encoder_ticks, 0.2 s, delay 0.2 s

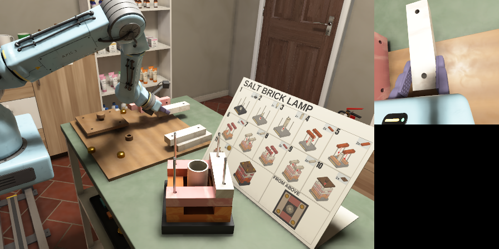R joints 20 63 38 116 43 -62 153, 647 69 59, 78 -1 -62, -1 -100 1, 40. Torso joints 574. Base. Camera 119 -842 544, 51 73 -46, 83 -56 2
2272,2764,2485,3373,2540,1338,3789,40,574,0,0,2048

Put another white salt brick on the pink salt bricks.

2420,2655,2523,3483,2386,1465,3740,30,574,0,0,2048
